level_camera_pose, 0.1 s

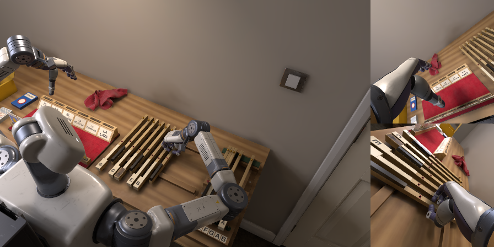R 0 1002 838, -2 100 0, -89 -2 46, 2, tips 18 34 106, 18 58 107, 6 44 72, -10 41 63, -21 39 57. L -433 701 906, 0 100 0, -46 0 -89, 96, tips 15 12 123, 21 -106 124, 4 -106 125, -13 -107 122, -28 -104 102. Base. Camera 1031, 4 70 72, 100 -6 0
R500750459498600500411498546002t500500500i500500500m500500500r500500500l500500500 L392675477500600500454500411096t500500500i500500500m500500500r500500500l500500500 B500500500

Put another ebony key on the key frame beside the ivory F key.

R500748459498600500411498546000t500502500i500498499m500500497r500500498l500501498
